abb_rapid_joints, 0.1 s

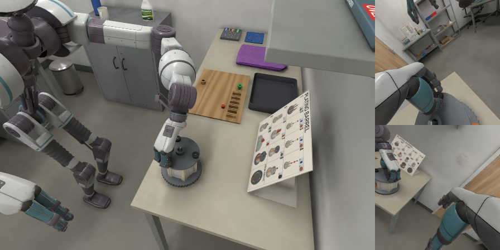R joints 26 66 36 129 72 -98 23, 515 -495 340, 0 0 -100, 100 0 0, 119, tips 21 -14 152, 30 130 154, 6 130 155. L joints 107 20 -84 87 101 -60 -36, 703 -157 155, 1 0 -100, 11 99 0, 16, tips 22 -40 153, 35 -76 154, 9 -76 154. Torso joints 443. Base. Camera 915 -585 844, -20 65 -73, 96 27 -2
T_ROB_R: MoveAbsJ [26.1,65.9,35.6,128.8,72.4,-98.3,23.0], vmax, fine, tool0;
T_ROB_R: g_MoveTo 119.0;
T_ROB_R: Set_thumb [21.3,-13.6,151.9];
T_ROB_R: Set_index [30.0,129.6,153.6];
T_ROB_R: Set_middle [5.7,130.3,154.5];
T_ROB_L: MoveAbsJ [106.9,20.4,-84.3,87.2,100.9,-60.1,-35.7], vmax, fine, tool0;
T_ROB_L: g_MoveTo 16.3;
T_ROB_L: Set_thumb [21.8,-39.7,152.7];
T_ROB_L: Set_index [34.8,-76.3,154.3];
T_ROB_L: Set_middle [8.6,-76.4,154.3];
Set_torso [443.4];
Set_base [0.0,0.0,0.0];

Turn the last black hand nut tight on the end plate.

T_ROB_R: MoveAbsJ [26.0,65.7,35.7,128.8,72.3,-98.3,22.9], vmax, fine, tool0;
T_ROB_R: Set_index [30.0,129.5,153.6];
T_ROB_R: Set_middle [5.7,130.2,154.5];
T_ROB_L: MoveAbsJ [105.2,17.0,-81.2,80.7,107.2,-69.8,-53.3], vmax, fine, tool0;
T_ROB_L: g_MoveTo 2.2;
T_ROB_L: Set_thumb [22.8,-49.7,149.7];
T_ROB_L: Set_index [33.8,-71.3,152.3];
T_ROB_L: Set_middle [8.6,-71.4,152.3];
Set_torso [444.3];
Set_base [0.1,-0.1,0.0];
